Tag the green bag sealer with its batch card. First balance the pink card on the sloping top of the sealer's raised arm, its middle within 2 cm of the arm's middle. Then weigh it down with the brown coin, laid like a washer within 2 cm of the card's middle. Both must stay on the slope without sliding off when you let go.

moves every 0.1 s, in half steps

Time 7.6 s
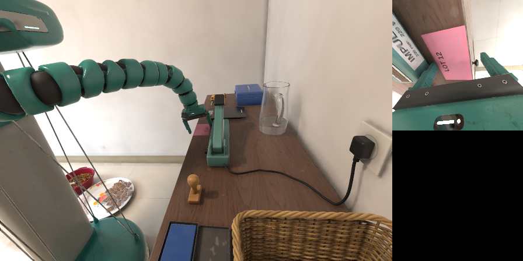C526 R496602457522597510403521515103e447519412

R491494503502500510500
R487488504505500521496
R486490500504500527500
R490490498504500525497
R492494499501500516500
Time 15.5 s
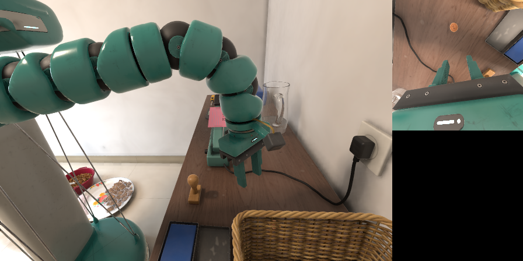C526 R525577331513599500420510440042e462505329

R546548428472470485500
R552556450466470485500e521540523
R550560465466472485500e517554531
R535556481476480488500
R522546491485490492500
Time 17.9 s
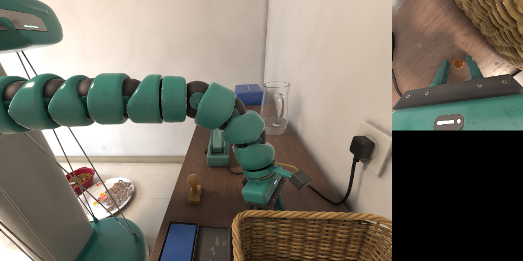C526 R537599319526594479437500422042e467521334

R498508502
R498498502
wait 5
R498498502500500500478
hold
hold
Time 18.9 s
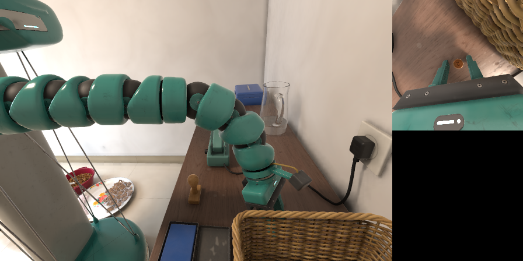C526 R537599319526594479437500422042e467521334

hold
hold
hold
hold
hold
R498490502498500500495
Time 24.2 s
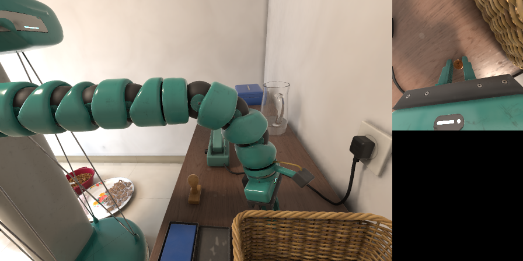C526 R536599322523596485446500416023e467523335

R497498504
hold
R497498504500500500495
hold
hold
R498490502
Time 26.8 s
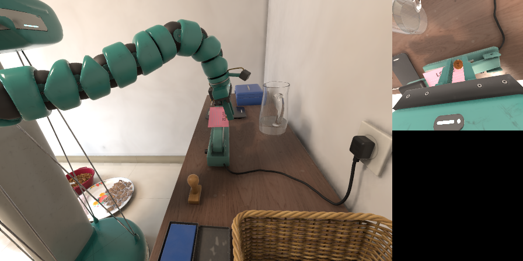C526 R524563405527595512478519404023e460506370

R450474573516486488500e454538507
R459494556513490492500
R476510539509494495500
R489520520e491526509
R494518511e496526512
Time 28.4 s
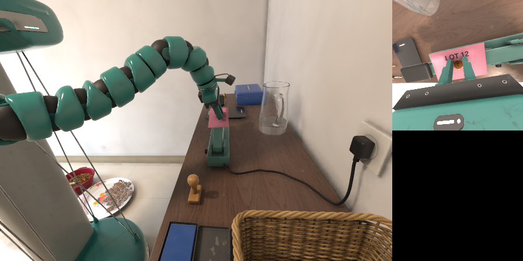C526 R518569417531593521485526405023e452519376

R499510506490500500500
R499508504492500501500
R497506504494500501513
R497504504
hold
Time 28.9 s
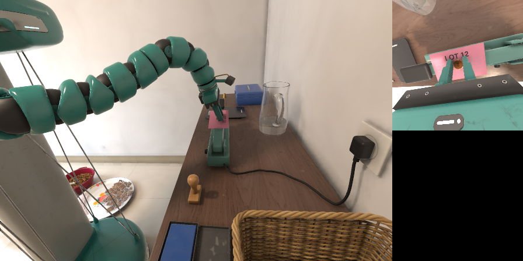C526 R518571418530594514485519403023e453517379

hold
hold
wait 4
R498498502502500500500
R498496502
R498496500504500499500
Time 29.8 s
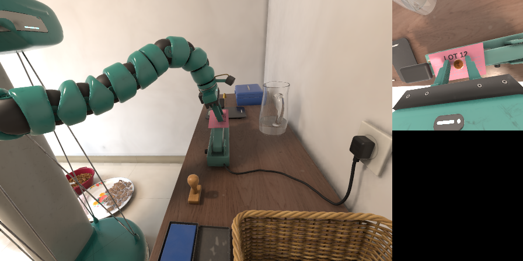C526 R518571418530594514485520403036e453517379

R498496500504500499500
R498496500504500499500
R498496500504500499500
R498494500
R498494498504500501500
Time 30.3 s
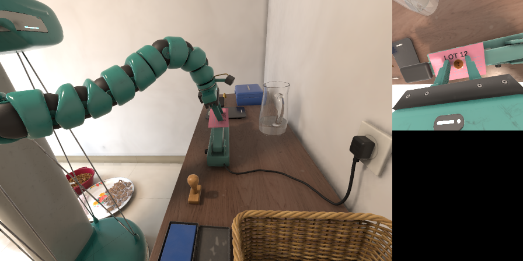C526 R518569418531593518485523404036e451518377

hold
R500498500502502500500
R500496500502502498500
R500496500502500498500
R498496498502500498500
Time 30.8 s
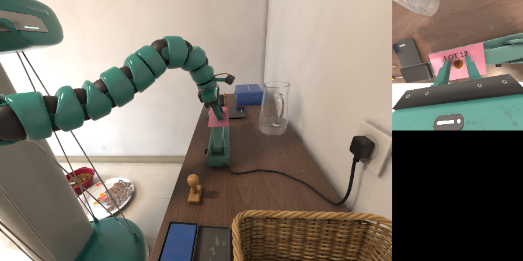C526 R518568417531593520485526405036e451519376

R498496500502500500500
R498498500502500500500
R498498502
hold
R498498502
R498498500502500500500
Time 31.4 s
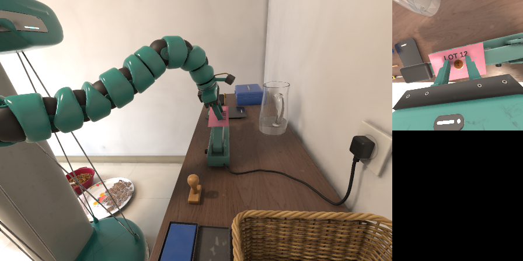C526 R518568417531593522485528405036e451519375

hold
hold
hold
R498496502
R498494502
R498494502500500498503
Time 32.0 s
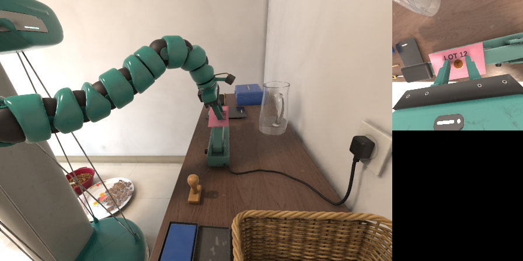C526 R517567417531592523485528405036e451519375

R498492500
R498486498498500500512
R497476495
R494466497500500500528
R492450499
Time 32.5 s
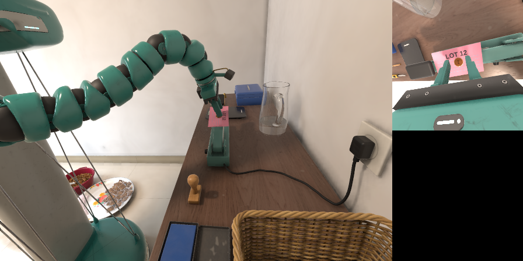C526 R517564416531592522485528405036e451517374

R488436500500500500540
R482428499500500500540
R482430501500500500540
R484442499500500502523
R490456500
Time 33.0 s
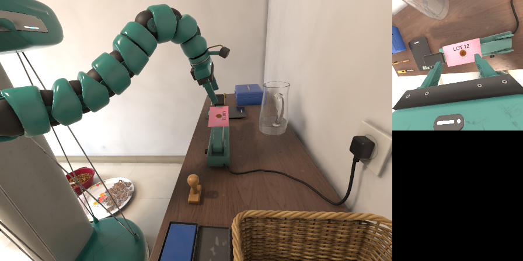C526 R513546415532592523485529405076e450508374

R494476501
hold
hold
hold
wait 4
R500500502
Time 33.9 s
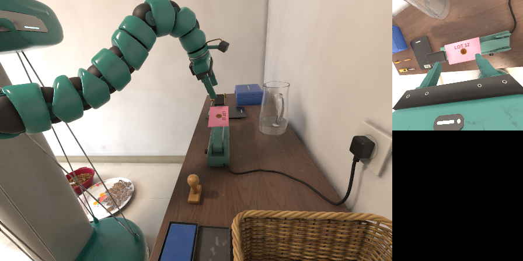C526 R513543415531592523485528405080e451506374

hold
R498500502
hold
hold
hold
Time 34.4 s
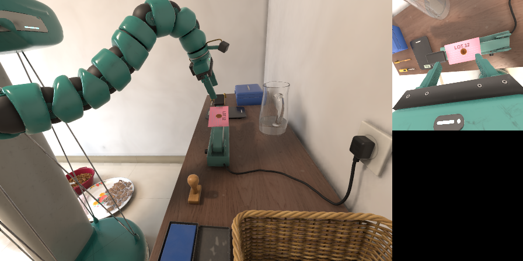C526 R513543415531592523485528405080e451506374

hold
hold
hold
hold
hold
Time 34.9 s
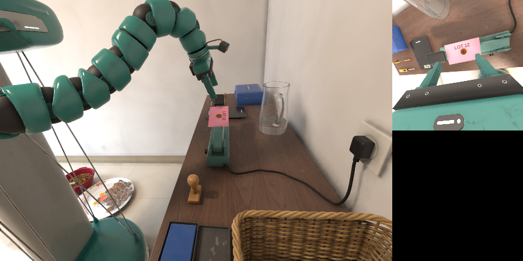C526 R513543415531592523485528405080e451506374

done
